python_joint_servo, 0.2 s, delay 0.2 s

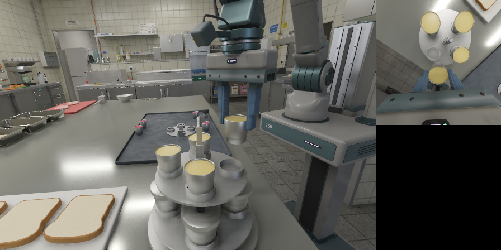R joints -18 28 12 91 -6 62 5, 539 239 1061, 0 0 -100, 45 -89 0, 46. Torso joints 546. Camera 728 522 1170, -29 -90 -33, -95 32 -5
arm.servo_j([-0.307, 0.485, 0.213, 1.585, -0.109, 1.084, 0.082])
arm.gripper.move(0.046)
torso.move(0.546)

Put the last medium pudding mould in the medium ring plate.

arm.servo_j([-0.350, 0.592, 0.203, 1.460, -0.123, 1.092, 0.134])
arm.gripper.move(0.036)
